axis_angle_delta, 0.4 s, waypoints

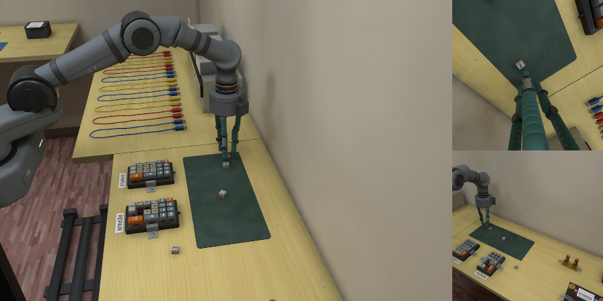R 660 173 34, -1 -1 -100, -99 -13 1, 30. Base. Camera 486 -831 687, 14 83 -54, 98 -17 -1

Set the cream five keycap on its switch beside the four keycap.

position: 0.2 0.0 0.0; rotation: 0.32 -0.95 -0.02 0.9
base: 0.0 0.0 0.0
